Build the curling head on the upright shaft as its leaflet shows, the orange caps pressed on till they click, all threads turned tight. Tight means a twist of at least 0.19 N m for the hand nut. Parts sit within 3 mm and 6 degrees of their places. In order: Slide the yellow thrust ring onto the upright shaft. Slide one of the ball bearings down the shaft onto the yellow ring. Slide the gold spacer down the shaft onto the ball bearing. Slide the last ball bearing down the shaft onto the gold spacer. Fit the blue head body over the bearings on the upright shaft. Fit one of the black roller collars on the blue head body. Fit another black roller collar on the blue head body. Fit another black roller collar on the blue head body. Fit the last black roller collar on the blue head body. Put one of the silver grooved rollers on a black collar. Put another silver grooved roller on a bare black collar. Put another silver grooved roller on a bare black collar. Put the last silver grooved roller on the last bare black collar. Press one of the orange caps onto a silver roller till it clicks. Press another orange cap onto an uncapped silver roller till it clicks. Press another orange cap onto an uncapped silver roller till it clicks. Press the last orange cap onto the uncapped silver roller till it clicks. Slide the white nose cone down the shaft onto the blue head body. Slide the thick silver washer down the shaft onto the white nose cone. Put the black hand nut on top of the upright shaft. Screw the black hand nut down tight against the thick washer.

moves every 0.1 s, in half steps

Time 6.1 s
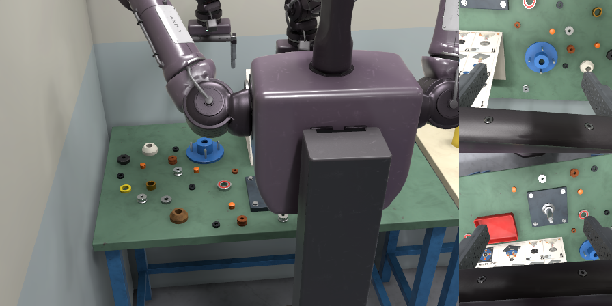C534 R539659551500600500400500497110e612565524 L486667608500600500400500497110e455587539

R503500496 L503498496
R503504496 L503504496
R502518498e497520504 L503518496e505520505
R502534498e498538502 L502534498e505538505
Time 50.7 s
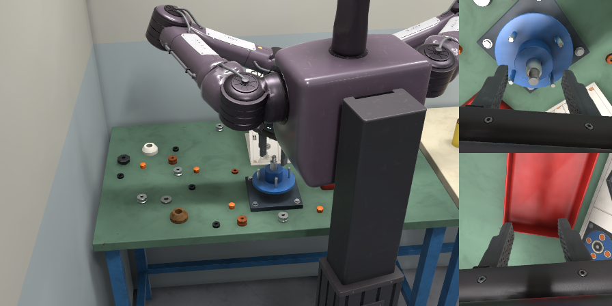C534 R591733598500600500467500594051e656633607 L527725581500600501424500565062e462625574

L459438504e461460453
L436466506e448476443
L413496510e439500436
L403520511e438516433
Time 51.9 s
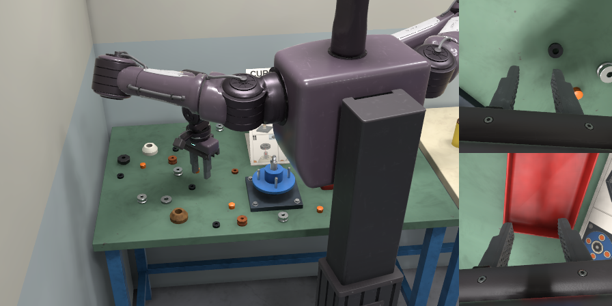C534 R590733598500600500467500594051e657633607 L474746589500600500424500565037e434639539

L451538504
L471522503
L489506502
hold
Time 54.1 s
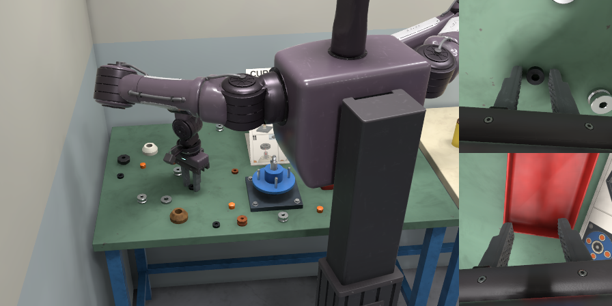C534 R590733598500600500467500594051e657633607 L468757591500600500424500565025e434645539

hold
L502498498500500500494
hold
L500498498500500500494
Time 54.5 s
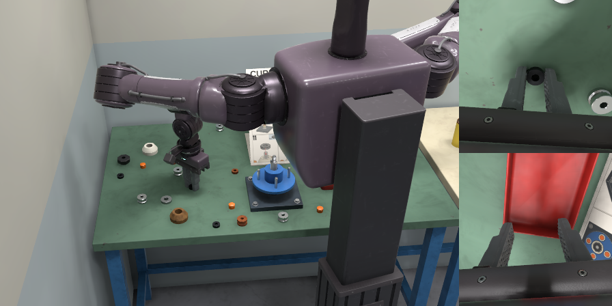C534 R590733598500600500467500594051e657633607 L468757590500600500424500565020e434645540

hold
L500498498500500500494
hold
L502484498
L504460499
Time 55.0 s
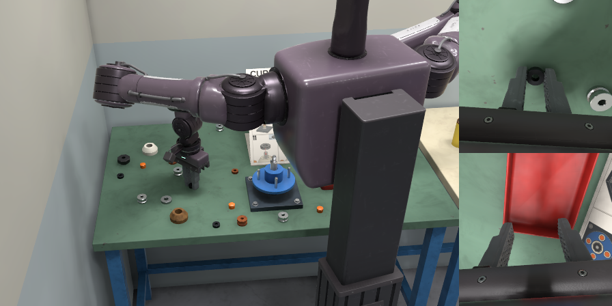C534 R590733598500600500467500594051e657633607 L468755590500600500424500565020e434645539

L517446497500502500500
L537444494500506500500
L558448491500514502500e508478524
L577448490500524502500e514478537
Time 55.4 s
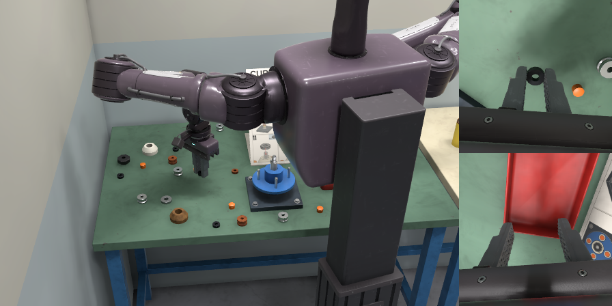C534 R590733598500600500467500594051e656633607 L478743589500600501430499571020e434640539

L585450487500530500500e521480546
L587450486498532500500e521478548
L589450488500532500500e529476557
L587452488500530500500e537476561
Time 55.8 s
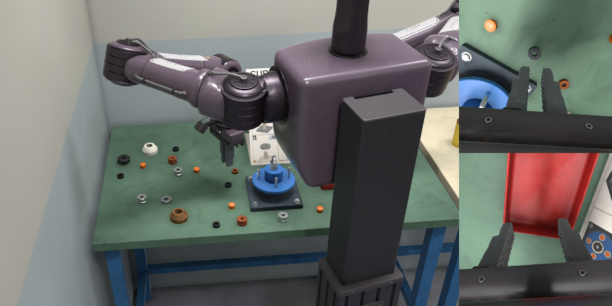C534 R591733598500600500467500594051e656633607 L498732587499600501449499586014e439635550

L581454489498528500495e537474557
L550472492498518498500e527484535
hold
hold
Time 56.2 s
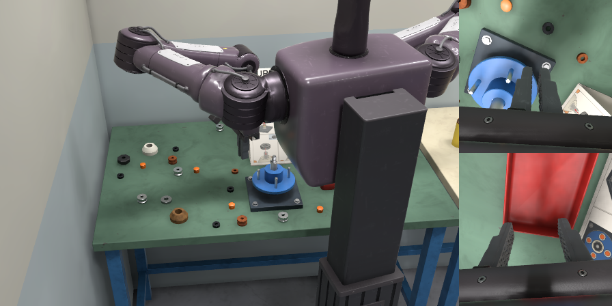C534 R591733598500600500467500594051e656633607 L507727586500600500458500591007e444631557

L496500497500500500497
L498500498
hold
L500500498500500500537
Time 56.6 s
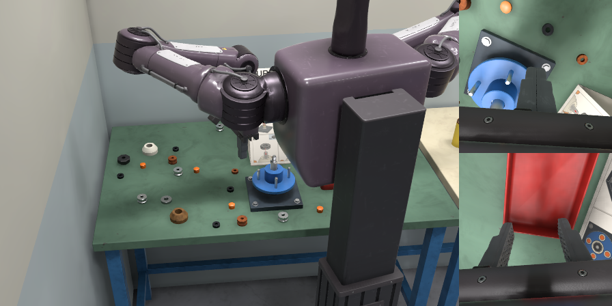C534 R591733598500600500467500594051e656633607 L506727586500600500459500591000e444632557

L492512499500502500500
L480530501500506500500
L469548503500510500500
L463562502502512500500
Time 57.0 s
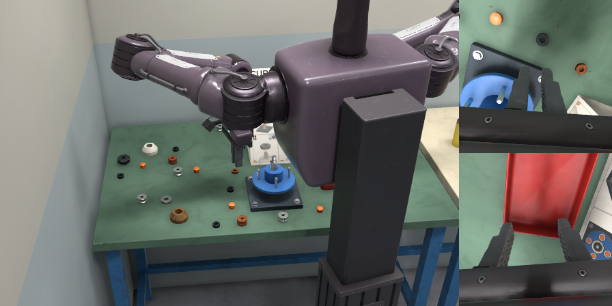C534 R591733598500600500467500594051e656633607 L501735587500600499464500593020e443635556

L467568501502510500500
L478566500
L490552500e503524509
L498536500e504514511
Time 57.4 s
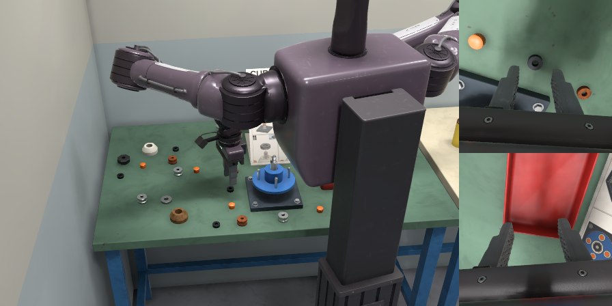C534 R590733598500600500467500594051e656633607 L497749587500600500467500594037e442642555

L500518498
hold
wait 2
L500500498
hold
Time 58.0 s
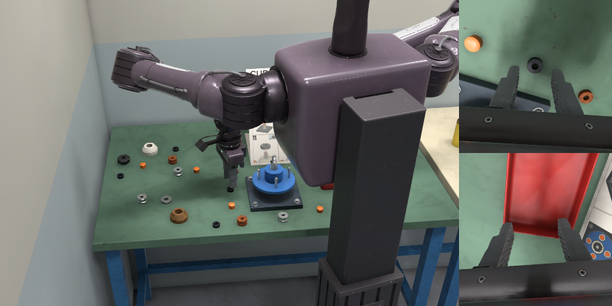C534 R590733598500600500467500594051e656633607 L497750587500600500467500594037e442643556

hold
L498500498
hold
hold
L501514496
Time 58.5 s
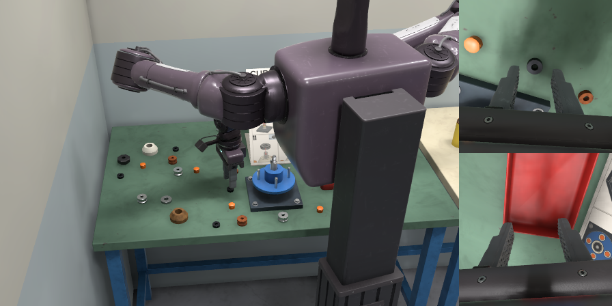C534 R591733598500600500467500594051e656633607 L497751587500600500467500594037e442643555

L501528496
L500528498
L500522498500502500494
L500512498
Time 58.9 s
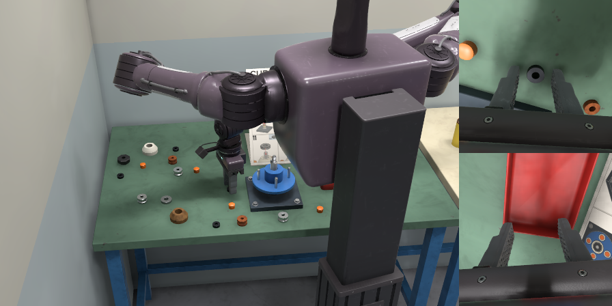C534 R590733598500600500467500594051e656633607 L497757587500600500467500595037e443646557

L500504498
hold
L500500498
L500500498500498500494
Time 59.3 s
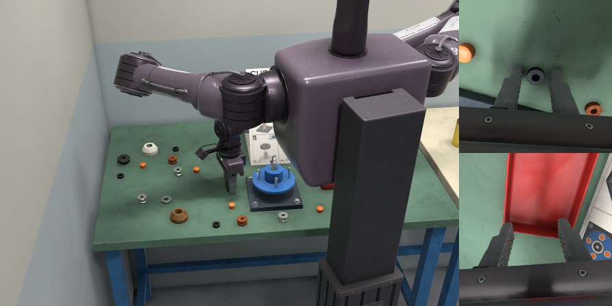C534 R591733598500600500467500594051e656633607 L497757587500600500468500595031e443647557

hold
L500498498500500500494
hold
L500498498500500500494
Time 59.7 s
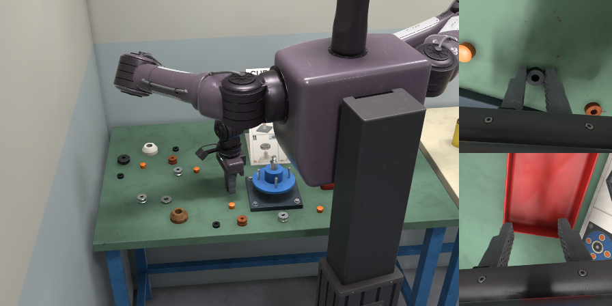C534 R591733598500600500467500594051e656633607 L497757587500600500467500594020e443647557

hold
L500500500502500498494
hold
L501484496500500500500
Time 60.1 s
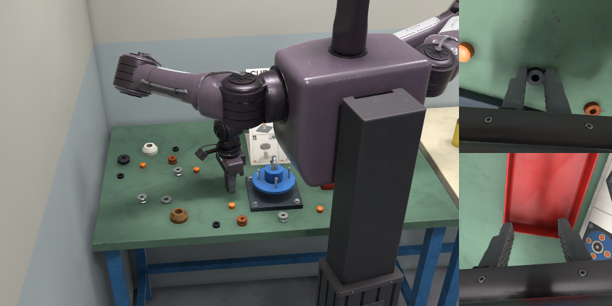C534 R591733598500600500467500594051e656633607 L497757587500600500467500594020e443647556

L501454496
L500426498e493458491
L500408498
L509402497
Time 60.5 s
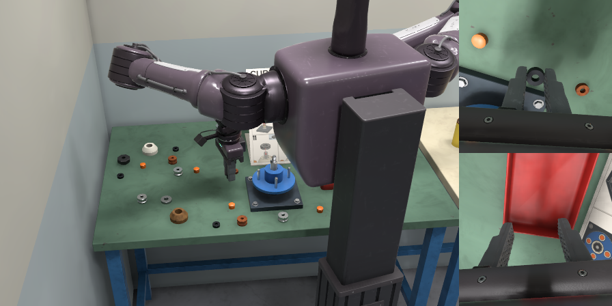C534 R590733598500600500467500594051e656633607 L497743587500600501467499594020e441639553

L523406496498504500500
L546420493498510502500
L572438491500514502500e542450551
L591454488500518500500e561444564
